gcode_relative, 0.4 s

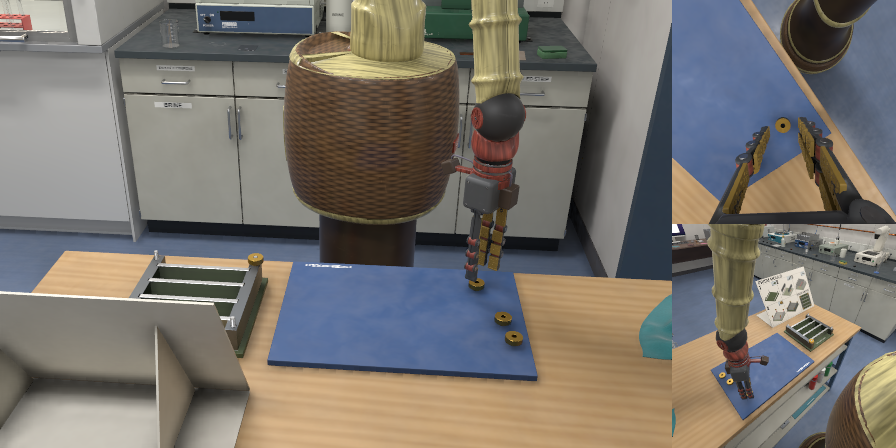R 317 -402 67, -1 0 -100, 36 93 0, 46. Base. Camera 407 -1542 749, -27 84 -48, 95 30 0

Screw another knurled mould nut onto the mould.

G91 G1 X-0.4 Y0.7 Z-2.4 A-0.1 B0.0 C0.5 S46.1
